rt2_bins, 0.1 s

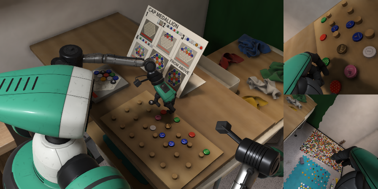R 409 -422 1225, 0 0 -100, 100 0 0, 96, tips 15 -12 123, 21 106 124, 4 106 125, -13 107 122, -28 104 102. L 557 132 888, -1 2 -100, -23 97 3, 23, tips 16 -20 106, 17 -73 107, 6 -43 74, -10 -40 66, -21 -39 60. Base. Camera -70 -586 1914, 41 58 -70, 82 -57 0

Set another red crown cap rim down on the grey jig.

0 128 128 128 128 128 128 0 128 128 128 128 128 128 128 128 128 128 128 128 128 128 128 128 128 128 128 128 128 194 128 128 128 128 128 128 128 128 128 128 128 128 128 128 128 128 128 128
